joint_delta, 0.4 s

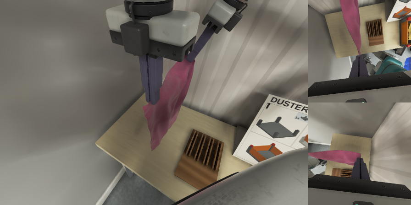R joints 127 67 -101 103 -72 87 2, 479 -302 382, 31 22 -93, 58 -81 0, 2. L joints 130 -4 -96 81 -50 87 28, 342 -106 382, 2 -3 -100, -82 -58 0, 2. Torso joints 362. Base. Head -22 46. Camera 145 -30 582, 64 -26 -72, -37 -93 0

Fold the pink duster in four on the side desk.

R500500500500500500499498 L500500500500500500501498 B500500500 E499500
